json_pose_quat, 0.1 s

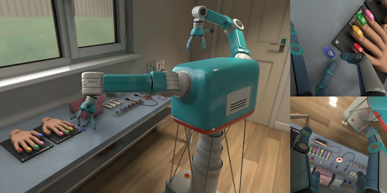R 329 -186 372, 0 0 -100, 0 100 0, 126, tips 0 -73 123, 72 0 123, 0 72 123, -72 0 123. L 397 579 21, -19 55 -82, -27 77 58, 15, tips 0 14 123, 96 0 109, 0 -14 123, -92 0 112. Base. Camera -557 834 560, 76 -53 -37, -57 -82 0
{"right": {"position": [0.329, -0.186, 0.372], "rotation": [0.002, 0.001, 1.000, 0.000], "gripper": 0.126, "thumb": [0.000, -0.073, 0.123], "index": [0.072, 0.000, 0.123], "middle": [0.000, 0.072, 0.123], "ring": [-0.072, 0.000, 0.123]}, "left": {"position": [0.397, 0.579, 0.021], "rotation": [0.049, 0.158, -0.940, -0.298], "gripper": 0.015, "thumb": [0.000, 0.014, 0.123], "index": [0.096, 0.000, 0.109], "middle": [0.000, -0.014, 0.123], "ring": [-0.092, 0.000, 0.112]}, "base": [0.000, 0.000, 0.000]}

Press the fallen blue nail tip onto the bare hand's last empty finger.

{"left": {"position": [0.392, 0.580, 0.019], "middle": [0.000, -0.015, 0.124], "ring": [-0.096, 0.000, 0.108]}}
